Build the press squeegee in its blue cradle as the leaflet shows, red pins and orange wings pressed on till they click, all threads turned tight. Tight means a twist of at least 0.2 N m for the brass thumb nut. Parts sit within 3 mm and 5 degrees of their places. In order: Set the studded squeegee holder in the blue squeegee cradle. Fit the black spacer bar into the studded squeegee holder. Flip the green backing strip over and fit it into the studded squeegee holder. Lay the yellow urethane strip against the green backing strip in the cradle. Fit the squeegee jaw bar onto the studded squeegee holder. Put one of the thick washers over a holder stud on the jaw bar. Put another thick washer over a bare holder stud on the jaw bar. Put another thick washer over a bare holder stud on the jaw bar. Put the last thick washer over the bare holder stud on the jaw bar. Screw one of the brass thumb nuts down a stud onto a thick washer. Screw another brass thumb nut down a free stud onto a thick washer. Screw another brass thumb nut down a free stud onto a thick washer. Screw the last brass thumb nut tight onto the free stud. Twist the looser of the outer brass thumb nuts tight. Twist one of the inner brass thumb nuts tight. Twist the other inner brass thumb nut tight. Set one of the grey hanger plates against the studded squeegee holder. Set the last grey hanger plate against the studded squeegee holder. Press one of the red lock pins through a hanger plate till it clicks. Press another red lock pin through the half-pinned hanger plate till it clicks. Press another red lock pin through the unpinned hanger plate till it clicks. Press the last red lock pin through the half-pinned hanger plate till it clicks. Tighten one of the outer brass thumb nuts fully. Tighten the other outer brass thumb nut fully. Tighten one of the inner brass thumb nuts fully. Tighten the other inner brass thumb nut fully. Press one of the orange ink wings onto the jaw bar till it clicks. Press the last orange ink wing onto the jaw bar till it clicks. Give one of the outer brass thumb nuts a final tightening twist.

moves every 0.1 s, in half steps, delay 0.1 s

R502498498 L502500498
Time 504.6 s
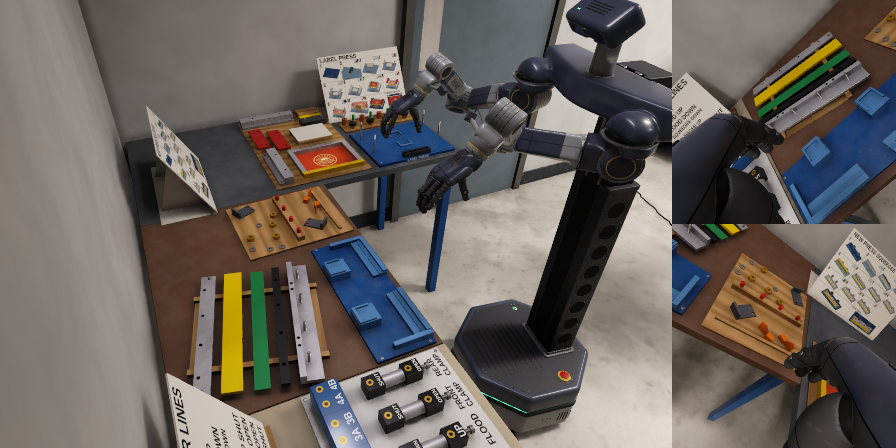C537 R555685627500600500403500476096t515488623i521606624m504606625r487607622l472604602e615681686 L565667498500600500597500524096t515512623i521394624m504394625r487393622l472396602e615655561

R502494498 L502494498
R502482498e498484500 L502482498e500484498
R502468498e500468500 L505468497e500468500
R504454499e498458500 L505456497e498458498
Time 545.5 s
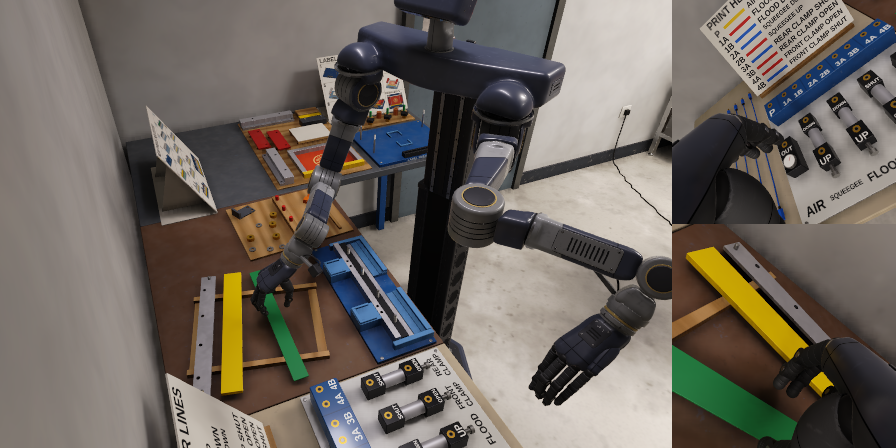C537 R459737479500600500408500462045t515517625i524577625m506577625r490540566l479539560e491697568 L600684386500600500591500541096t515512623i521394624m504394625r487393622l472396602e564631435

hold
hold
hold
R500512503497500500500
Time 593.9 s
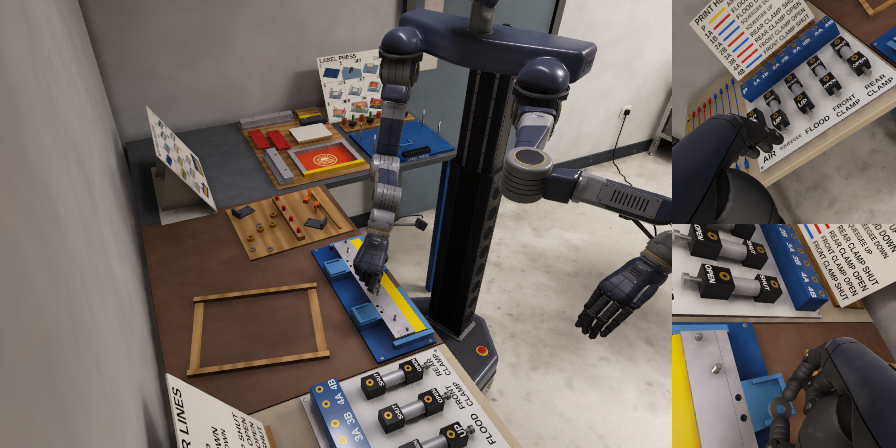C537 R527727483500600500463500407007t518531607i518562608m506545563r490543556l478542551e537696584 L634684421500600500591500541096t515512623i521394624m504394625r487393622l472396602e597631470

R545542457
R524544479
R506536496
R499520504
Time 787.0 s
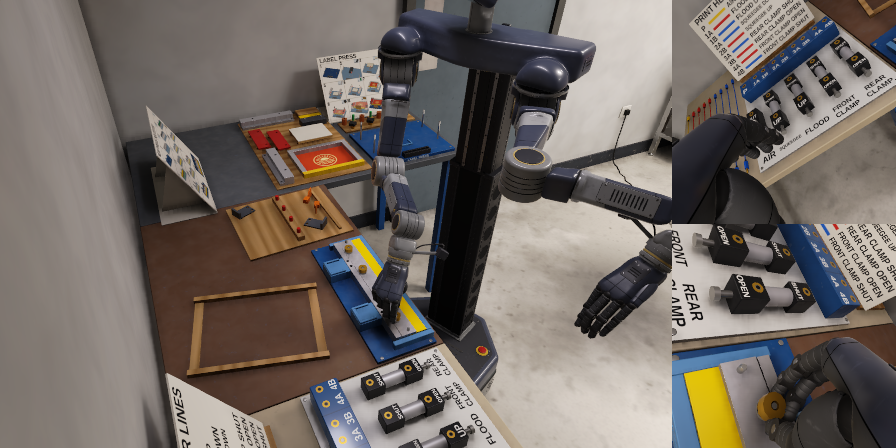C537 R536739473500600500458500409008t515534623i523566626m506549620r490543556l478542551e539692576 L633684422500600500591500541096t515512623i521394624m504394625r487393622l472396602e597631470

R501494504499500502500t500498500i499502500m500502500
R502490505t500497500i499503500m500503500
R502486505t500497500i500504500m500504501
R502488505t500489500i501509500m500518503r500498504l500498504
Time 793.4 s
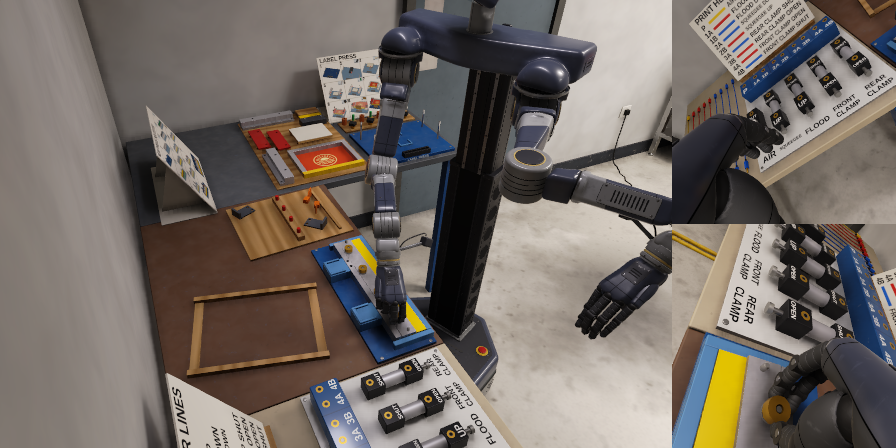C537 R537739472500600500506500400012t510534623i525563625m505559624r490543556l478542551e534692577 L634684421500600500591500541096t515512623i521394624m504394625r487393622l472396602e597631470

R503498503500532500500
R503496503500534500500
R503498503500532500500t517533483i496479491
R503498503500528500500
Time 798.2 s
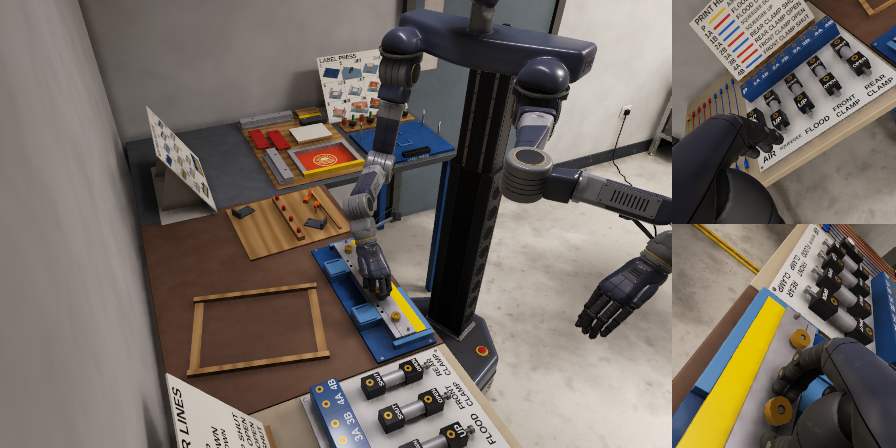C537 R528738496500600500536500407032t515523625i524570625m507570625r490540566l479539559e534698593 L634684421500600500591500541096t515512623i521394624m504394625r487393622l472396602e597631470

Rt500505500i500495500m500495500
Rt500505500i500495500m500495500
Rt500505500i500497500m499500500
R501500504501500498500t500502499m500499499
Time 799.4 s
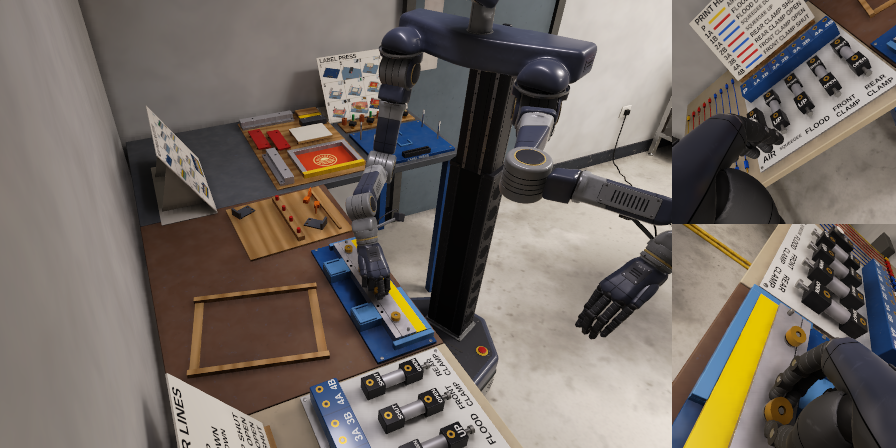C537 R528739496500600500525500403016t515532624i523562625m506564625r490540561l479540555e536699595 L634684421500600500591500541096t515512623i521394624m504394625r487393622l472396602e597631470

R499498502500536500500
R499498502500536500500t504529487i497484494m499484493r500501497l500500498
R499498504500536500500t504530487l500501498
R499498504500536500500m500483493
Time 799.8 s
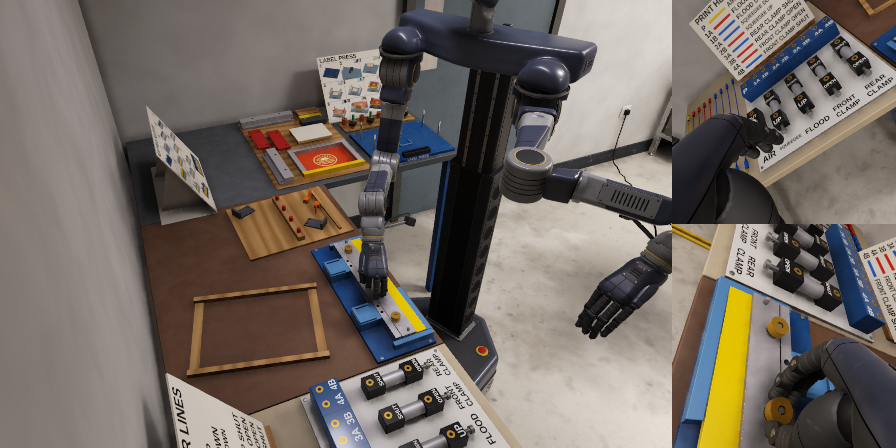C537 R528738496501600500498500400015t514533624i524562625m506564625r490540558l479540553e539700598 L634684421500600500591500541096t515512623i521394624m504394625r487393622l472396602e597631470

R499498502500538500500t504531486i497483493r499501499l500501499
R499498502500538500500
R499498504500536500500
R499498504500536500500t506531486r500502499
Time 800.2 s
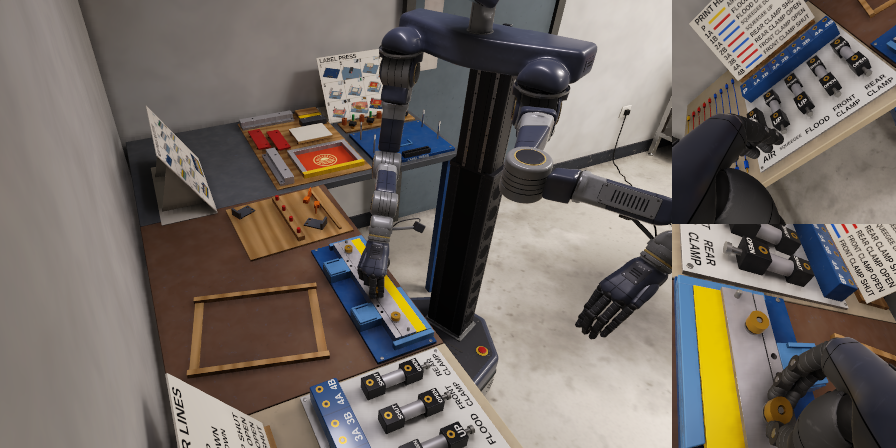C537 R528739496501600500470500405014t513533624i525561625m506563625r490541556l478541551e540700598 L634684421500600500591500541096t515512623i521394624m504394625r487393622l472396602e597631470

R499498504500536500500
R499498504500534500500
R499498504500522500500
Rt508531486m499483492
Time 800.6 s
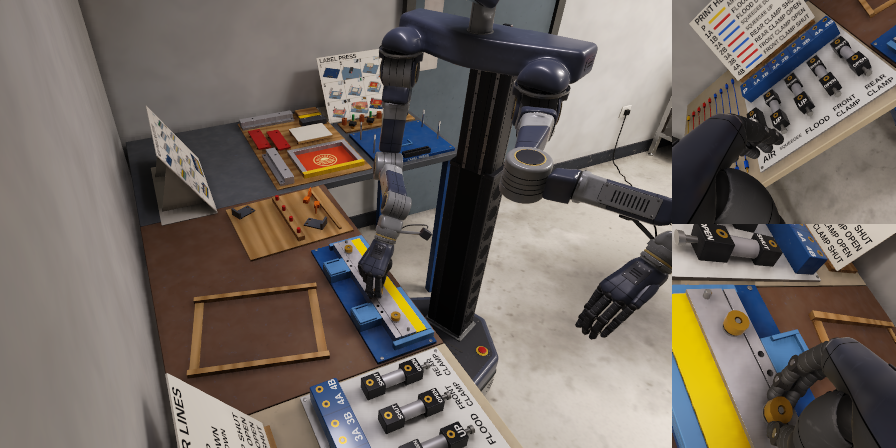C537 R528739496500600499446500416014t512533624i526561625m507564625r490543556l478542551e541700597 L634684421500600500591500542096t515512623i521394624m504394625r487393622l472396602e597631470

hold
hold
R499498504502514501500
R499498504502528501500
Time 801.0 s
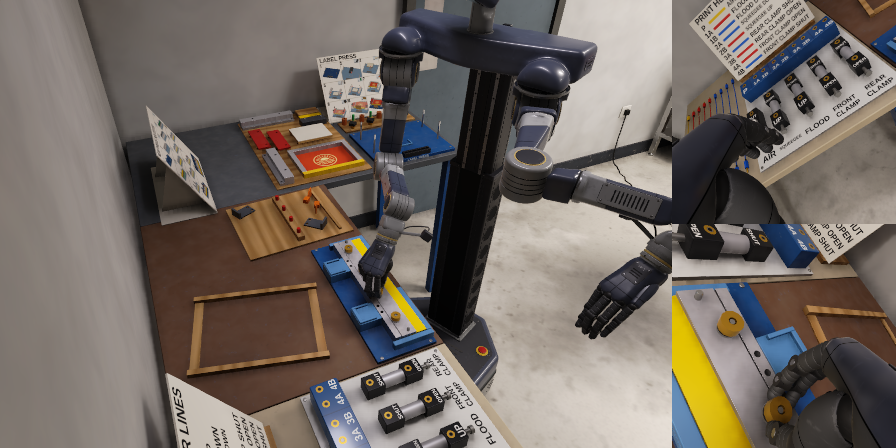C537 R528739496500600499443500418014t514533624i526562625m506563625r490543556l478542551e541700596 L634684421500600500591500541096t515512623i521394624m504394625r487393622l472396602e597631470

R499498504500532500500
R499498504501532498500
R499498504501530498500
R499498504500526500500
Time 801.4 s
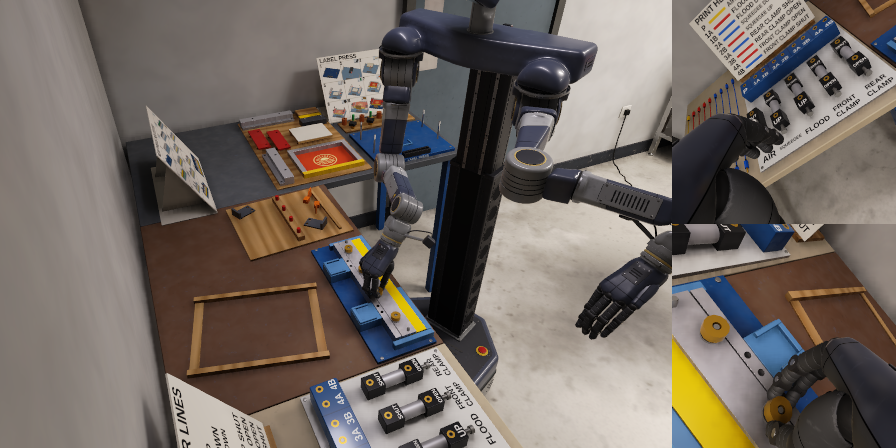C537 R528739495500600500426500433014t513533624i526562625m506563625r490543556l478542551e542699592 L634684421500600500591500541096t515512623i521394624m504394625r487393622l472396602e597631470

R499498504500516500500t509531486
hold
hold
R499498504500514500500
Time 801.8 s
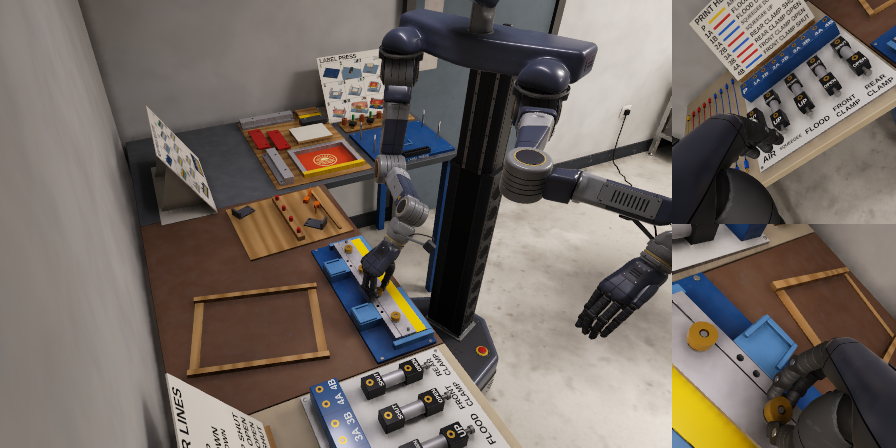C537 R529739495500600500418500442014t513533624i526561625m506563625r490543556l478542551e542699590 L634684421500600500591500541096t515512623i521394624m504394625r487393622l472396602e597631470

R499498504500528500500
R499498504500532500500i495483493
R499498504501532498500
R499498504501532498500
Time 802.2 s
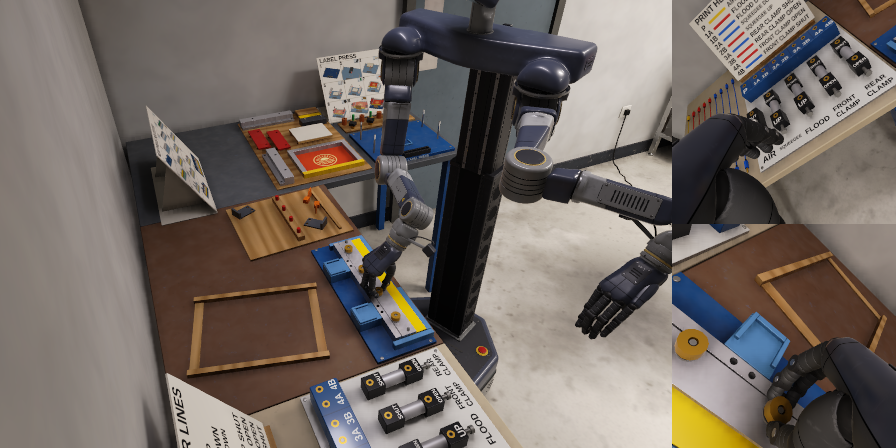C537 R529739495500600499412500453014t513533624i526561625m506563625r490543556l478542551e543697586 L634684421500600500591500541096t515512623i521394624m504394625r487393622l472396602e597631470

R498498506502528501500t511531485
R498498506502516501500
hold
Rt513532485
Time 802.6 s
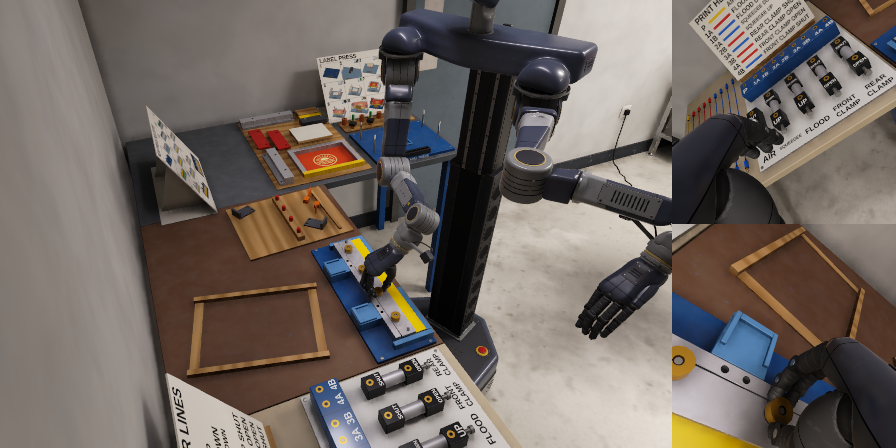C537 R529739495500600500404500473014t512533624i525561625m506563625r490543556l478542551e544696581 L634684421500600501591500541096t515512623i521394624m504394625r487393622l472396602e597631470

R498498506501502498500
R498498506501504498500
R500498506500516500500
R500498506500528500500
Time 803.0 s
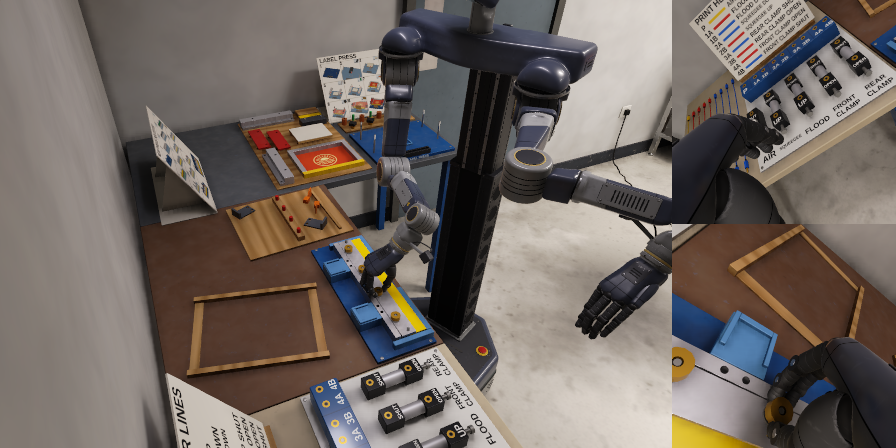C537 R529739495500600500404500474014t513533624i525561625m506563625r490543556l478542551e544695581 L634684421500600500591500541096t515512623i521394624m504394625r487393622l472396602e597631470

R498498506501532498500
R500498506503534499500t513532485
R499498508503532499500
R499498508500528500500
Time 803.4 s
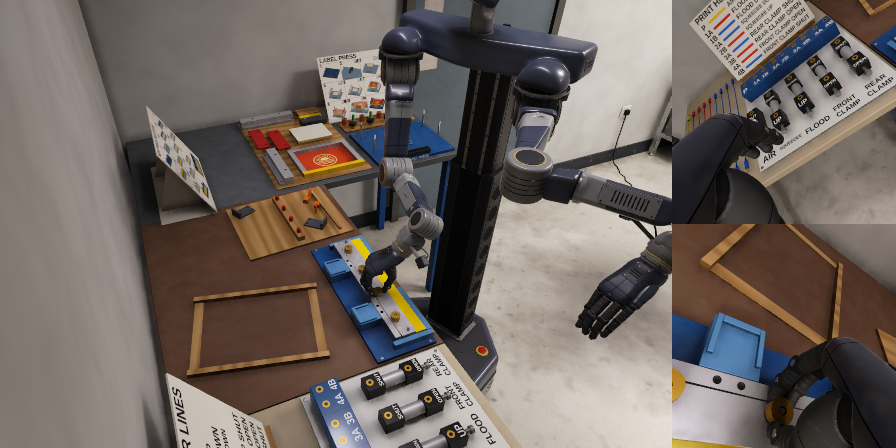C537 R529738495500600500400500495014t512533624i525561625m507564625r490543556l478542551e545693575 L634684421500600500591500541096t515512623i521394624m504394625r487393622l472396602e597631470

R499498508500518500500
hold
Rt515532485m499482491
hold
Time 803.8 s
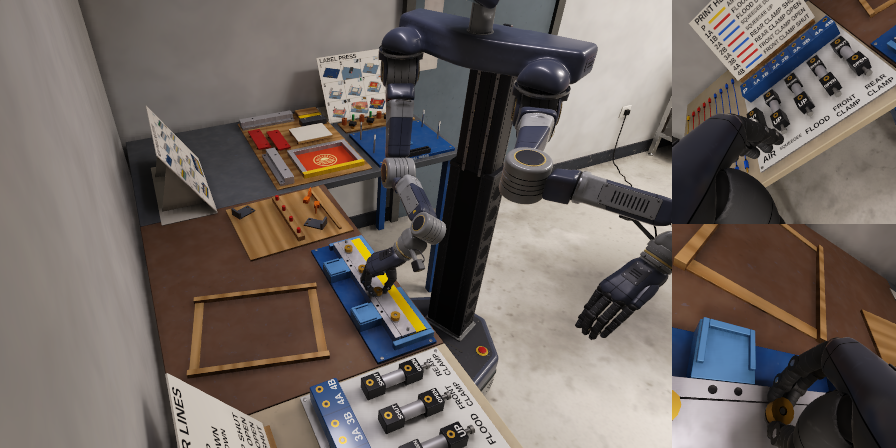C537 R529738495500600499400500507014t512533624i525560625m507564625r490543556l478542551e546691572 L634684421500600501591500541096t515512623i521394624m504394625r487393622l472396602e597631470

R499498508503506499500
R499498508503516499500
R499498508501528498500t516532484i495483493
R499498508501534498500
R499498508501534498500
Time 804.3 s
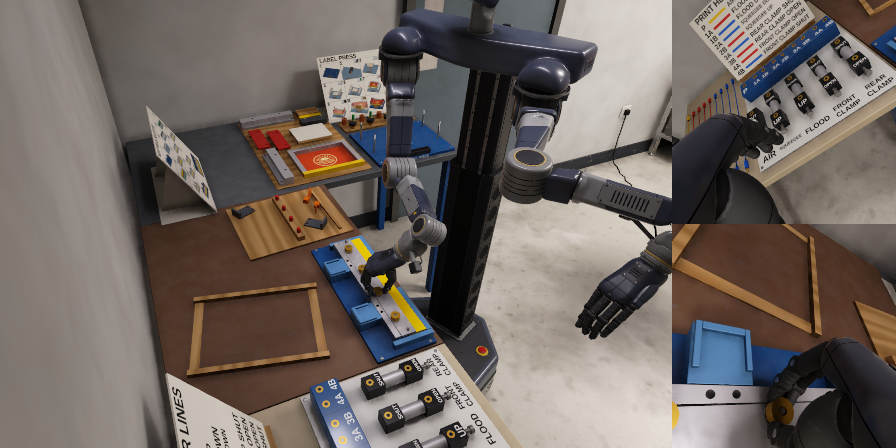C537 R529738495500600499401500517015t512533624i525560625m508565625r490543556l478542551e547689570 L634684421500600500591500542096t515512623i521394624m504394625r487393622l472396602e597631470

R501498509503534499500
R502498511503530499500t507530486i497485494m498479490
R511496510501516498500t491512495i499489496m498486494
hold
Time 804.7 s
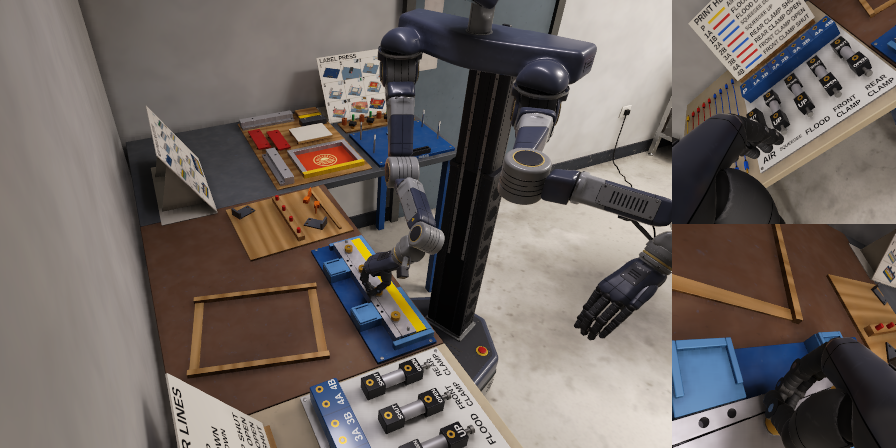C537 R527739495500600500408500540000t529553615i521556623m507558623r490543556l478542551e548685563 L633684421500600501591500541096t515512623i521394624m504394625r487393622l472396602e597631470

Rt490510495i499488495m498489495
Rt490511495i499486495m499488495
Rt493510496
R508498503t493501500i500493497m500494497r500499502l500500501
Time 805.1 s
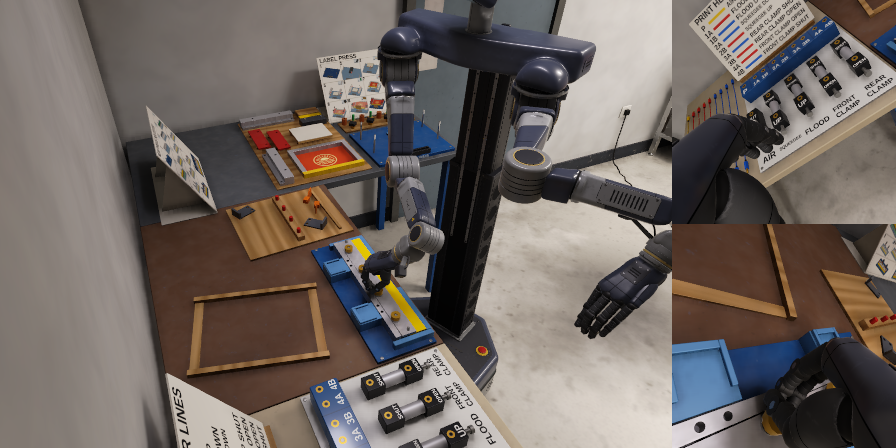C537 R527738496499600500409499542000t529554616i522557624m506557623r490543556l478542551e549684563 L633684421500600500591500541096t515512623i521394624m504394625r487393622l472396602e597631470

R504498506499500497500t490482506i500505500m501506501r500499504l501497503
R501496504500500500500t488470507i501514501m501514502r500498508l501498507
R501494504t488469507i501514501m500516502r500499505
R506492506t486468506m500511501l500500504
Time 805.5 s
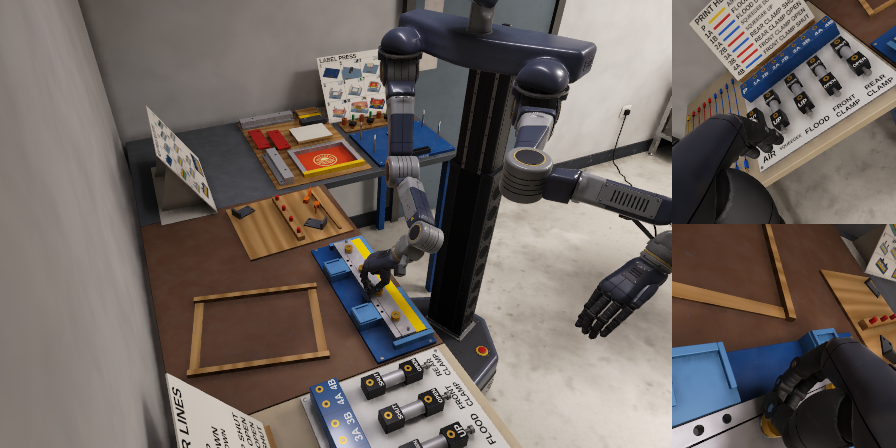C537 R526737495498600499410499543000t528548619i523562625m506562624r490542560l479539555e548684563 L634684421500600500591500542096t515512623i521394624m504394625r487393622l472396602e597631470

R509494510t484471504m500504500r500500502l500500502
R512492508t482470503
R514492509t480470502r500500502
R511492506t486480500
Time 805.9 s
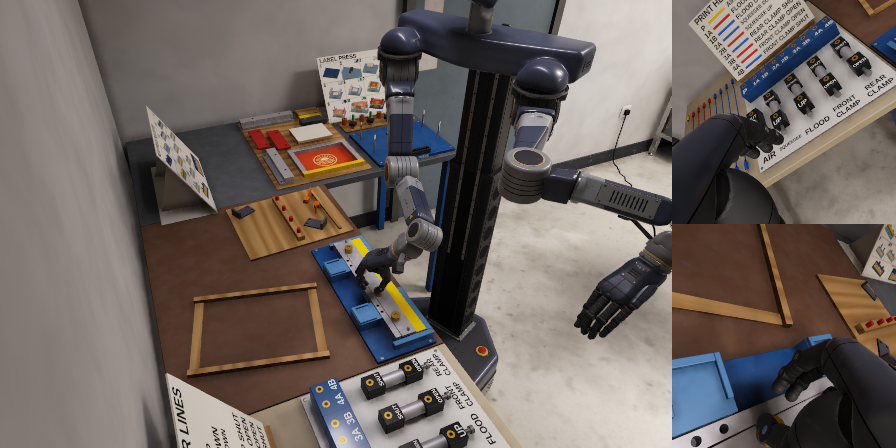C537 R525735495498600499410499543031t519526623i524572625m506573625r490541564l479539559e548684563 L633684421500600500591500541096t515512623i521394624m504394625r487393622l472396602e597631470

R501490503t502505500r500499501
Rt507513501r500499501
R497498503t508513501
Rt504507500
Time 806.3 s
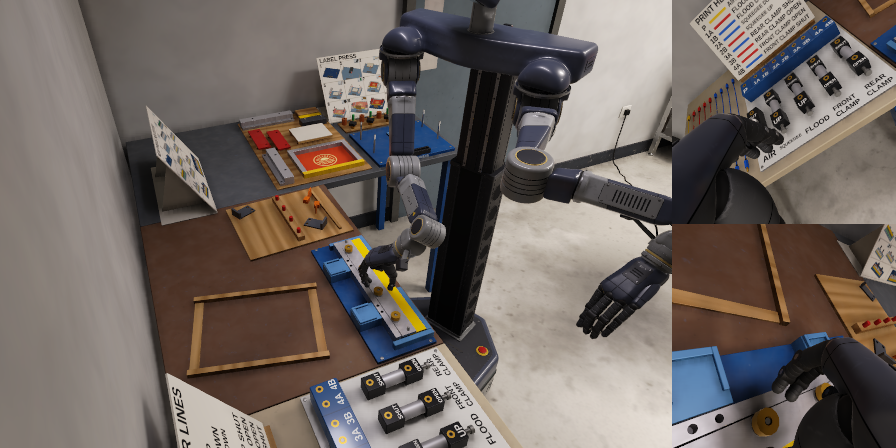C537 R527734496499600500409499542043t511514624i524572625m506573625r490540565l479539559e548684563 L634684421500600500591500542096t515512623i521394624m504394625r487393622l472396602e597631470

hold
hold
hold
hold
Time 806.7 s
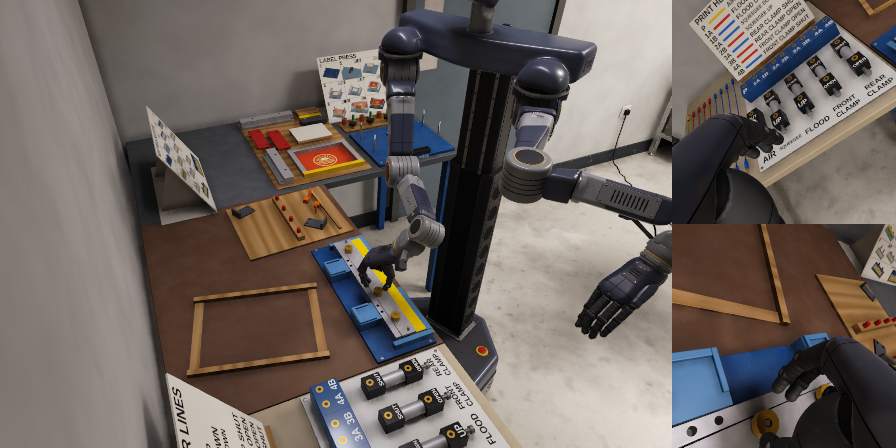C537 R527734496499600500409499542036t515521624i524572625m506573625r490540566l479539559e548685563 L634684421500600500591500541096t515512623i521394624m504394625r487393622l472396602e597631470

R501500503
hold
hold
hold
R499496502498490499500
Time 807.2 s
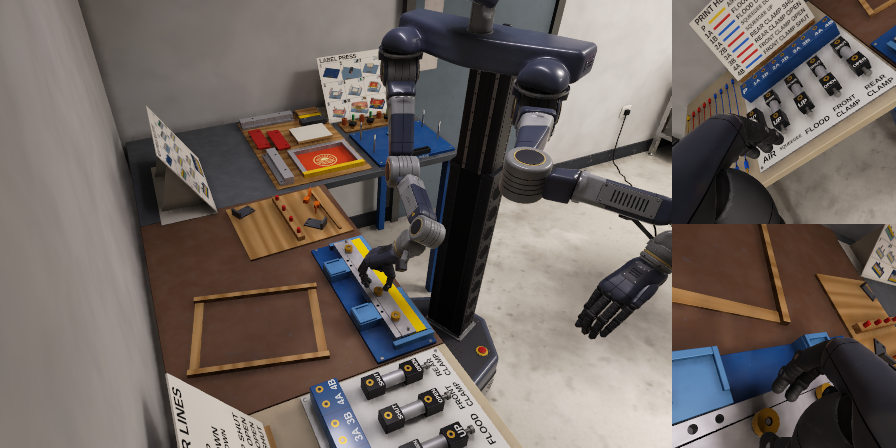C537 R527734496499600500409499542036t515521624i524572625m506573625r490540566l479539559e548684563 L634684421500600500591500541096t515512623i521394624m504394625r487393622l472396602e597631470

R499494502498476499500t501507499i499496500m500496499r500500499
R501496504500464500500t500501500i500499500m500499500r500500501
R501496504500454500500t501509498i499495499m500495499r500500499
R501496504500446500500t500498500i500501500m500501500r500500501
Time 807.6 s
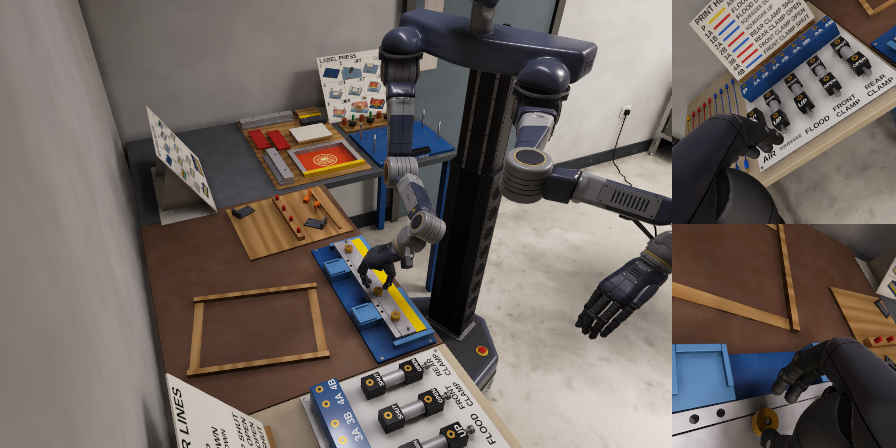C537 R527733496500600500404500527030t515525624i523569625m506570625r490540565l479539559e547688567 L634684421500600501591500541096t515512623i521394624m504394625r487393622l472396602e597631470

R501498503500442500500i500502500
R501498503500442500500
R501498503498440499500
R501498503498440499500
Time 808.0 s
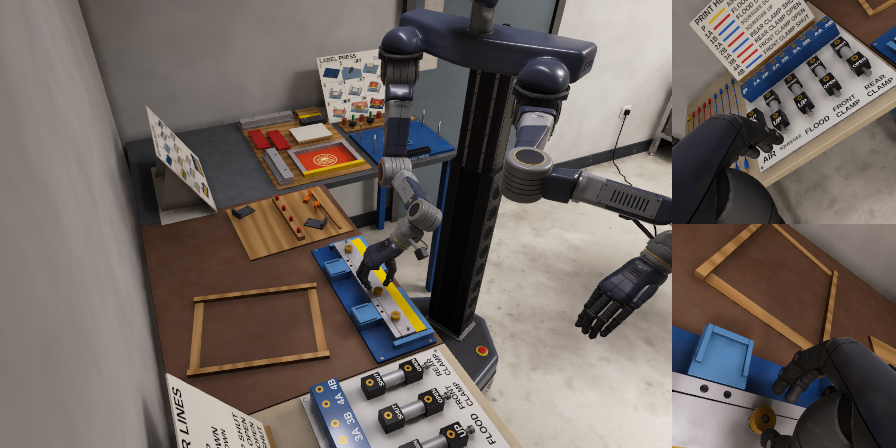C537 R527733496500600500401500484032t515524624i524571625m506571625r490540566l479539559e544694578 L634684421500600500591500541096t515512623i521394624m504394625r487393622l472396602e597631470

R501498504500440500500
R501498503499440502500
R501498503499440502500
R499498504500440500500
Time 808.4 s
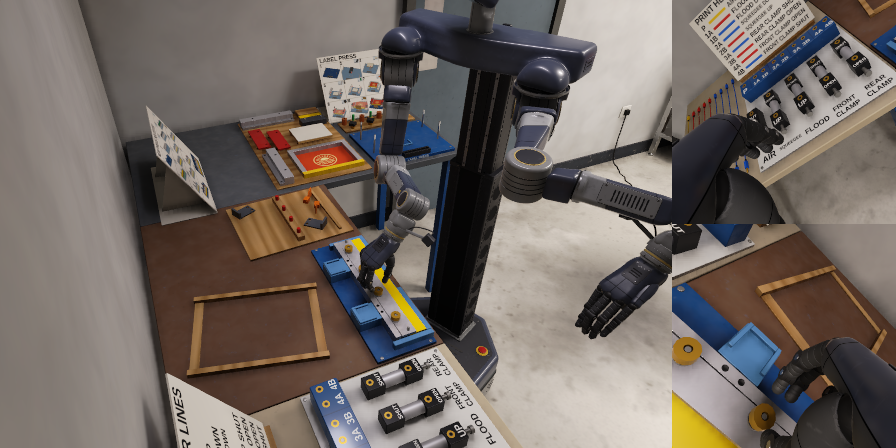C537 R527732496500600500415500447033t515523624i524571625m506571625r490540566l479539559e542698589 L634684421500600500591500542096t515512623i521394624m504394625r487393622l472396602e597631470

R499498504500440500500
R501498503500440500500
R501500503500440500500
R501500503498440499500
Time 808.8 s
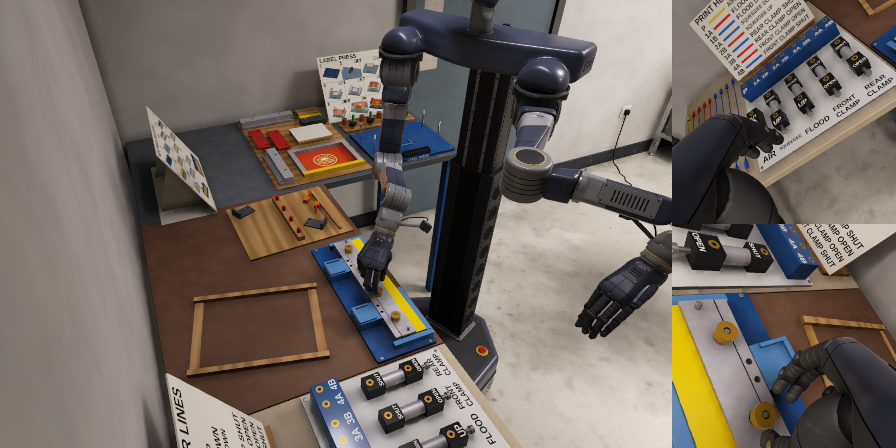C537 R528732496500600500453500412033t515523624i524571625m506571625r490540566l479539559e541700596 L634684421500600500591500541096t515512623i521394624m504394625r487393622l472396602e597631470

R501500504500440500500
R499498504500440500500
R499498502500440500500
R501500503500446500500
